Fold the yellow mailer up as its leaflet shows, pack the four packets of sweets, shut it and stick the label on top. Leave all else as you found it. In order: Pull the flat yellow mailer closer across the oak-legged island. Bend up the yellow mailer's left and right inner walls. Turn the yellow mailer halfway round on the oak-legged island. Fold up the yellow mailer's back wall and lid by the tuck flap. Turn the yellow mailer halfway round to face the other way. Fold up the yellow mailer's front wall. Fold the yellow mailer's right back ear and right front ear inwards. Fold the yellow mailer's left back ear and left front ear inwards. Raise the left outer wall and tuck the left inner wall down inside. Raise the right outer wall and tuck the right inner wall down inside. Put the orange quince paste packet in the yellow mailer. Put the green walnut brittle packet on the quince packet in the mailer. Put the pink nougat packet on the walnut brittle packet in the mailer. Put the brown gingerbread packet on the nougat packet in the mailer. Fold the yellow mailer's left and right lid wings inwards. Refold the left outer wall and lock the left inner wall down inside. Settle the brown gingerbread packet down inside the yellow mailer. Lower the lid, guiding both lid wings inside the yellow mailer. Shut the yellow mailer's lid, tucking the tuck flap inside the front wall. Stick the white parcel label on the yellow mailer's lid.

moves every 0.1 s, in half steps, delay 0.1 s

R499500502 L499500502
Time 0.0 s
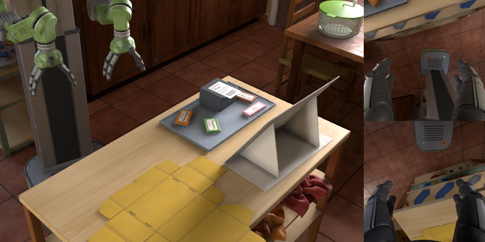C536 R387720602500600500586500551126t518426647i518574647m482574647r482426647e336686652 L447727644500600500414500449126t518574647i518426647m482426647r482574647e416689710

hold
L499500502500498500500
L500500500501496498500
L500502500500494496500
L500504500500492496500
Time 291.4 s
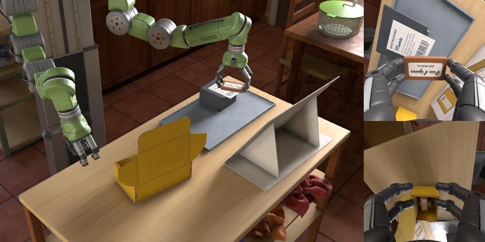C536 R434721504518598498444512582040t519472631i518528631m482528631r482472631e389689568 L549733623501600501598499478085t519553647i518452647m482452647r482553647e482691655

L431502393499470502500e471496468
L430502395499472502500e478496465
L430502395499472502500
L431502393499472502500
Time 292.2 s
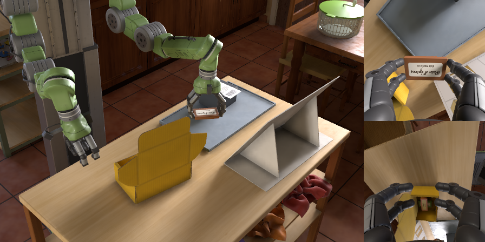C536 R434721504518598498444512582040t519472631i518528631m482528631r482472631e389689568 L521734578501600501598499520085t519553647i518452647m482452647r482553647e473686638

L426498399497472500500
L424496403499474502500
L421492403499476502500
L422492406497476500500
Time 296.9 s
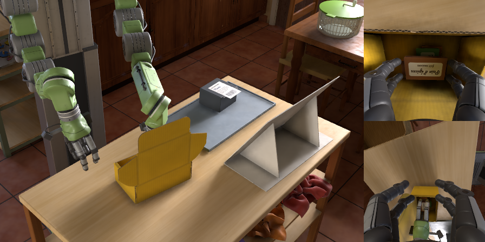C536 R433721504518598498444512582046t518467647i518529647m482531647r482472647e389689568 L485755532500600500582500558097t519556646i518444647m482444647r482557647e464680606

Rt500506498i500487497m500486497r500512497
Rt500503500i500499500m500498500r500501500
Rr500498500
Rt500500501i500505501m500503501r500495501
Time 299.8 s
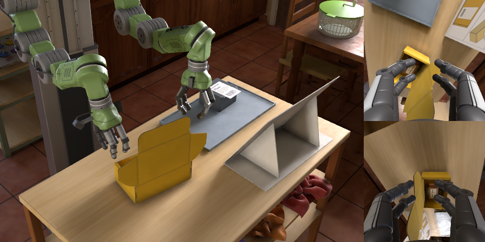C536 R457711503518598498444511582040t518472647i518528646m482528647r482472646e403677562 L516711553497599487587497451040t519528646i518473646m482473646r482527646e478675622

R520496489 L508496454495538494500
R520498489 L506496450493538493500
R521498491 L506496450492538494500
R520496492 L505496455492536494500
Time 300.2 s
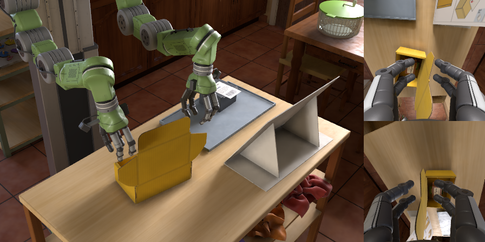C536 R462710500518598498444511582040t518472647i518528646m482528647r482472646e407674559 L518711543496599484569491428040t519528646i518472646m482472646r482528646e482673614

L502496472495522497500
L499496492497508498500
R498496503 L496498502
hold
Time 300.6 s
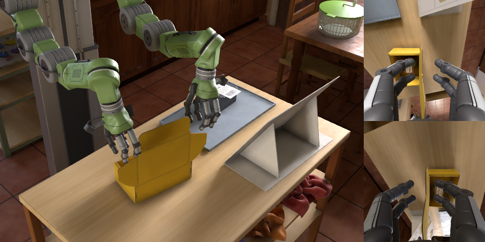C536 R464710499518598498444512582040t518472647i518528646m482528647r482472646e408673559 L519710538496598482558488420040t519528646i518472646m482472646r482528646e483672612

hold
hold
R498500499
L499498504
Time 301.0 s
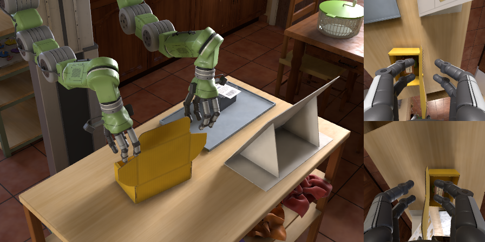C536 R464710499518598498444512582040t518472647i518528646m482528647r482472646e408673559 L519710538496598482559488420040t519528646i518472646m482472646r482528646e483672612

L499498504
R498498503
hold
hold
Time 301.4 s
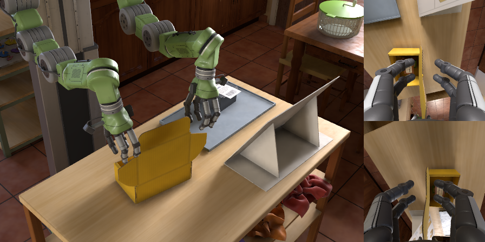C536 R464710499518598498444512582040t518472647i518528646m482528647r482472646e408673558 L519710538496598482559488420040t519528646i518472646m482472646r482528646e483672612

R498518503t500505500i500496500m500495500r500504500 L498518503t500495500i500504500m500504500r500496500
R498538503 L498538503
R498548503t500505500i500496500m500495500r500504500 L497548505i500504500m500504500r500496500
R499546502t500504500i500496500m500496500r500504500 L498546503500498500500t500496500i500504500m500504500r500496500
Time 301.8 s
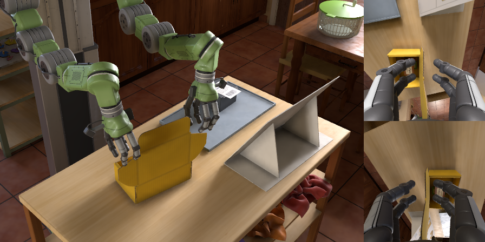C536 R464716499518598498444512582033t518476647i518525646m482524647r482475646e407677559 L519716538496598482559488420033t519524646i518475646m482475646r482525646e482676613

R496548502500498500500t500503499i500496499m500495499r500504499 L497548505i500503499
R496544502t500502500i500499500m500498500r500501500 L497542505t500494498i500509498m500508498r500492498
R498526503t500502500i500498500m500497500r500502500 L498526503t499500500i500501500m500500501r500500501
Rt500505499i500493499m500493498r500506499 Lt500497499i500504499m500505499r500496499
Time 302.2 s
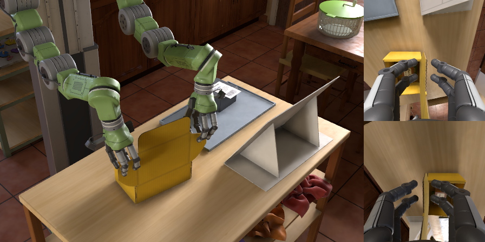C536 R464726499518598499444511582026t518479646i518522646m482520646r482478646e406681560 L519725538496598482559488420022t519519645i518481645m482481645r482519645e481681614

Rt500501500i500499500m500499500r500500501 Lt500502501i500497501m500498501r500502501
Rt500501501i500499501m500499501r500500501 Lt500499501i500500501m500501500r500498500
Rt500503501i500497501m500498501r500503501 Lt500497501i500502501m500503501r500497501
Rm500496500
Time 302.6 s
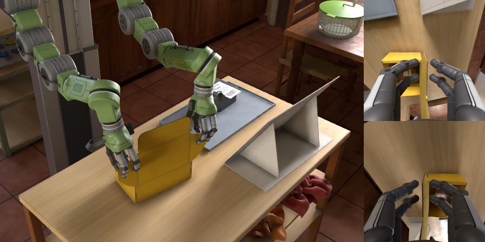C536 R464726499518598498444512582018t518483647i518518647m482516647r482482647e406681560 L519726538496598482559488420020t518517647i518481646m482482647r482518646e481681614

Rt500506500i500495500m500495500r500505500 Lt500495500i500504500m500504500r500496500
Rt500505500i500495500m500495500r500505500 Lt500495500i500504500m500505500r500495500
Rt500505500i500495500m500496500r500505500 Lt500495500i500504500m500505500r500495500
Rt500505500i500495500m500495500r500505500 Lt500495500i500504500m500505500r500495500
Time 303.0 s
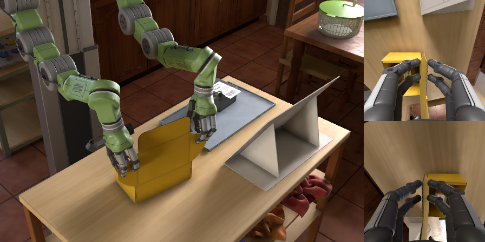C536 R464726499518598498444512582008t518489647i518513647m482511647r482487647e406681560 L519726538496598482559488420011t518512647i518485646m482487647r482513647e481681614

Rt500505500i500495500m500495500r500505500 L498498503t500495500i500504500m500505500r500495500
Rt500505500i500495500m500495500r500505500 Lt500495500i500504500m500505500r500495500
Rt500501500i500495500m500499500r500505500 Lt500495500i500504500m500505500r500495500
Rt500502499i500498499m500497499r500502499 Lt500501500i500504500m500505500r500495500
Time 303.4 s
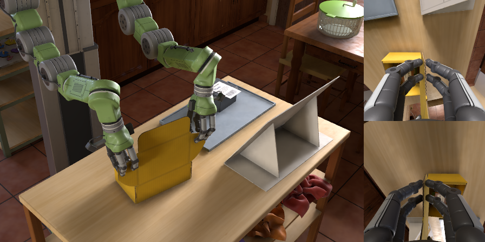C536 R464726499518598498444512582001t518492648i518509648m482509647r482492647e406681560 L519726538496598482559488420001t518507647i518490647m482492647r482509647e481681614

Rt500506497i500492496m500492496r500506497 Li500502500m500501499r500500499
Rt500511495i500487493m500486493r500512494 Lt500495498i500505498m500507497r500493497
Rt500512494i500485492m500484492r500514493 Lt500490496i500510495m500512494r500487494
Rm500485493 Lt500487495i500514493m500516492r500483492
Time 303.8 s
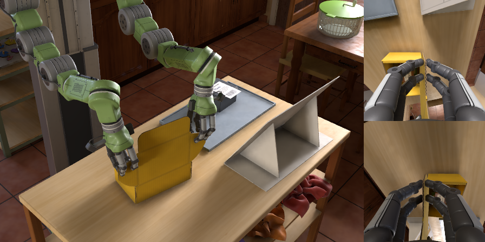C536 R464726499518598499444511582000t518494647i518508646m482507646r482493646e406681560 L519726538496598482559488420000t518506647i518492646m482493647r482507647e481681614

Ri500486493 Lt500489495
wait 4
R498494503 L498496503
hold
hold
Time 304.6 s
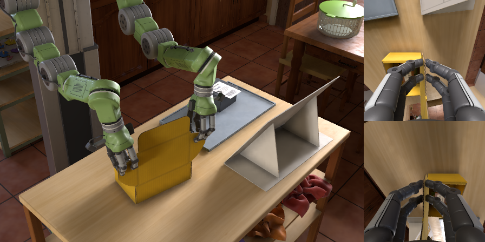C536 R464726499518598498444512582000t518494646i518508646m482507646r482493646e406681560 L519726538496598482559488420000t518506646i518492646m482493646r482507646e481681614

hold
R495498507500516500500 L494498505500484500500
R495498511502530501500 L491498509502470501500
R492498514503536502500 L489496512503464502500
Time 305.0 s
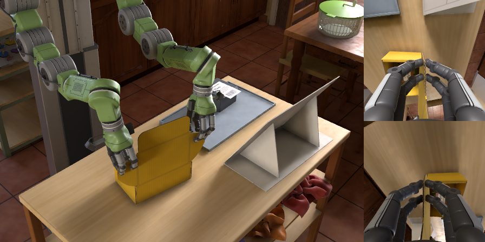C536 R463726500517598497456511589000t518494646i518508646m482507646r482493646e406682561 L518726539498598483570489429000t518506647i518492646m482493646r482507646e480681615

R494496515503536502500 L488496511502464504500
R495498514504536501500 L489498509502464504500
R497498515504536501500 L489500509502464504500
R497498515504536501500 L487498508502464504500
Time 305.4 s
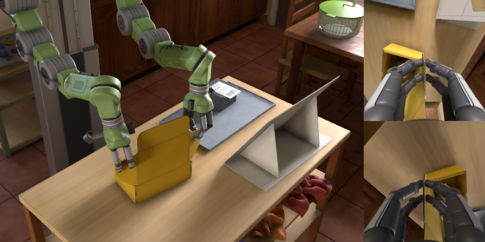C536 R462725502515599495481508598000t518494647i518507646m482507646r482493646e405682564 L516726541500599484587492451000t518506647i518492646m482493646r482507646e478682616

R497498515504536501500 L487498508502464504500
R497498515504536501500 L485498507502464504500
R499498516504536501500 L485498507502464504500
R500496514506536499500 L487498505502464504500
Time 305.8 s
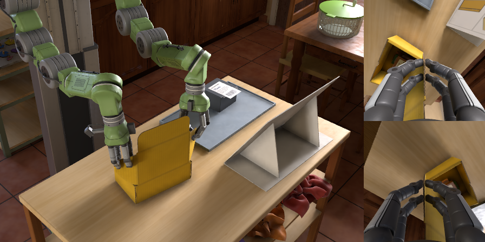C536 R462726505513599495508504600000t518494646i518507646m482507646r482493646e405682566 L513725542501599485597495475000t518506646i518492646m482493646r482507646e476681617

R501498516506536499500 L488498504501464506500
R502498514504536501500 L486498502501464506500
R502498514503536500500 L486498502499464504500
R502496514504536498500 L486498502500464503500
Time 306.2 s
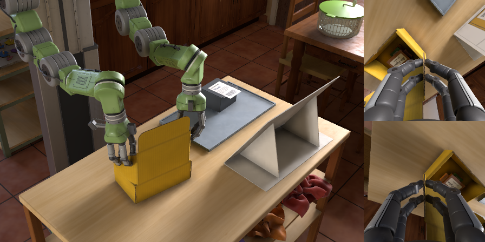C536 R462726507512599494531502595000t518494646i518507646m482507646r482493646e405682568 L511725542502599486600498499000t518506646i518492646m482493646r482507646e474681618

R504498515503536500500 L486498502500464503500
R505496513501536498500 L484496501499464502500
R505498513501536498500 L486498500499464502500
R505498513500536500500 L487498498499464502500
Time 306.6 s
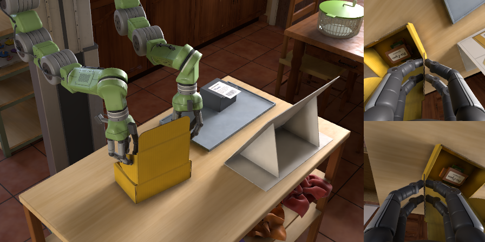C536 R464726510511599492558500582000t518494646i518508646m482507646r482493646e405681570 L508726542504599487596500529000t518506646i518492646m482493646r482507646e472680618

R506498512500536500500 L487498498500464500500r500486493
R506498512500536500500 L487498498500464500500
R506498512500536500500r500512495 L486498495500464500500
R508498510500536500500 L486498495500464500500
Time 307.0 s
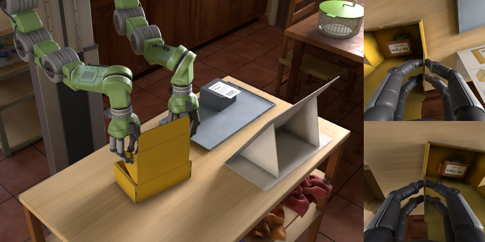C536 R465726512508599489578500563000t518494646i518508646m482507646r482493646e407681572 L506726541508599489585499553000t518506646i518492646m482493646r482507646e470679618

R508498510500534497500 L488498496498466499500
R501502516491524491500e492526519 L487502505490476493500e498496496
R492508521482514487500 L482508515481486489500
R486510527475508483500 L478512524473494483500
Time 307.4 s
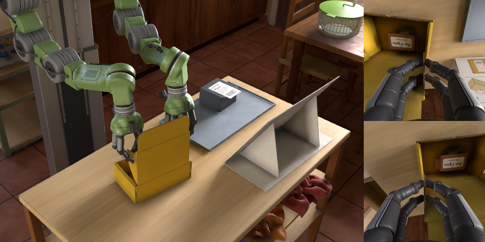C536 R466727514511598482586499550000t518494646i518508646m482507646r482493646e404685577 L504727541514598484575500566000t518506646i518492646m482493646r482507646e466681622

R482514529473502479500 L479516529471498479500
R482518526471498479500 L482518526472500478500
R481522523471498479500 L484522523472502478500
R483524520471498479500 L485526521469504478500
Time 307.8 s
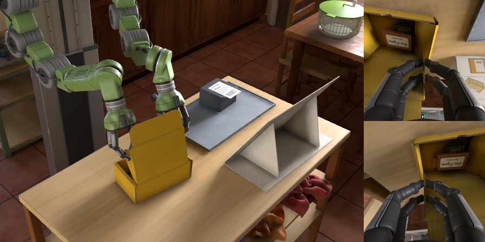C536 R462731519527588460586496551000t518494646i518508646m482507646r482493646e392699590 L500730546530588462575503566000t518506646i518492646m482493647r482507646e458694638

R485526521471498479500 L484526523470504477500
R486526520468496480500 L487528522471504475500
R485532518467494481500 L489532522473504476500i500512494m500517491
R483540517468494483500 L489542522476506476500
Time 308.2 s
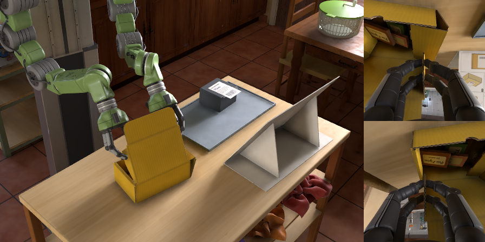C536 R460733522541570442584496554000t518494646i518508645m482507646r482493646e378709603 L498733549542571443578505563000t518504645i518490645m482493646r482507646e451704655

R484548516472496485500r500513493 L491548523477506477500i500514494m500515493r500485493
R490540510483498493500 L496540517486504485500
R494532505494498501500 L499532512497502493500
hold
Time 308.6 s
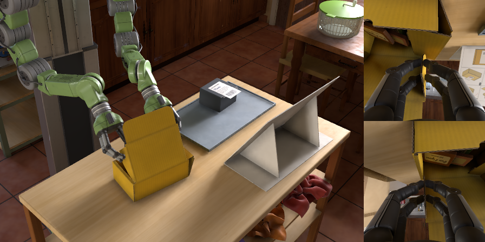C536 R458736523546561435583497556000t517494646i518507645m482508647r482494646e370713610 L497736551547560435579504561000t518503645i518489646m482493646r482507646e448708665

hold
R503512495515504510500 L507512500516498509500
R509502491526506516500 L509502494526496518500
R512492486532504517500 L512492489528496522500
